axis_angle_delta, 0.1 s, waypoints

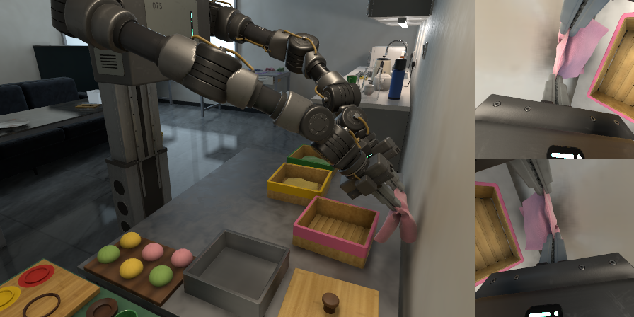R 789 -8 178, 69 27 -67, 70 1 72, 2. L 788 82 180, 71 -13 -69, -70 0 -71, 2. Base. Camera 814 -727 548, -50 78 -38, 84 53 -1

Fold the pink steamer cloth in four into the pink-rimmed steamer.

right position: 0.0 0.0 -0.6; rotation: -0.81 0.59 -0.05 0.5; gripper: 0.5
left position: 0.0 0.0 -0.6; gripper: 0.4
base: 0.0 0.0 0.0
